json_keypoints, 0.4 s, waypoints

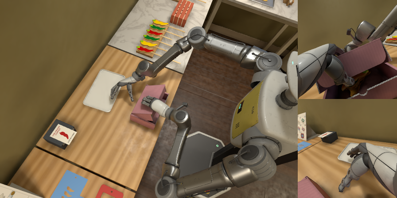R 730 22 58, -16 65 -74, 97 24 0, 104, tips 9 -10 133, 25 112 135, 7 112 136, -11 113 131. L 550 9 112, 42 -30 -86, -89 3 -45, 70, tips 11 -7 134, 25 -92 136, 7 -94 136, -11 -96 132. Base. Camera 469 557 1145, 9 -48 -87, -92 -37 11
{"right": {"points": [749.4, -56.3, 147.4, 669.8, 6.7, 58.4, 789.8, 36.6, 58.1], "thumb": [8.8, -10.1, 132.7], "index": [24.8, 112.2, 134.9], "middle": [6.7, 112.2, 135.7], "ring": [-11.3, 113.2, 131.1]}, "left": {"points": [499.3, 45.2, 214.4, 509.6, 10.6, 91.6, 589.7, 8.0, 131.6], "thumb": [11.5, -7.4, 134.3], "index": [25.3, -92.1, 135.9], "middle": [6.6, -94.3, 135.5], "ring": [-11.2, -96.4, 131.5]}, "base": [0.0, 0.0, 0.000]}

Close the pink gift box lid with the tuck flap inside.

{"right": {"points": [749.3, -56.4, 147.5, 669.7, 6.6, 58.5, 789.7, 36.5, 58.2], "thumb": [8.8, -10.7, 133.0], "index": [25.3, 112.5, 134.5], "middle": [6.6, 111.7, 135.6], "ring": [-11.3, 113.4, 130.9]}, "left": {"points": [463.3, 45.2, 227.6, 479.8, 9.8, 102.4, 568.7, 7.2, 159.4], "thumb": [10.3, 1.2, 134.2], "index": [24.8, -102.6, 135.8], "middle": [6.6, -103.2, 135.6], "ring": [-11.3, -103.3, 131.5]}, "base": [0.1, 0.0, 0.000]}
